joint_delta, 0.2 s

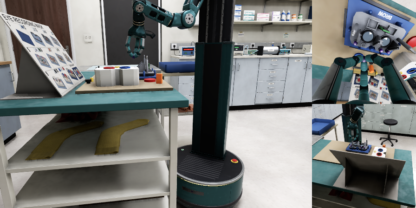R joints 39 21 89 -36 -114 -73, 377 -313 985, 19 -11 -98, 91 40 13, 6, tips 0 -11 152, 10 6 152, -10 6 152. Torso joints 836. Base. Camera 1328 317 1014, -86 -45 -26, -46 89 -1

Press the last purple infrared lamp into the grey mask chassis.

R497575303497510507494t500513493i483489489m517491489 B500500500
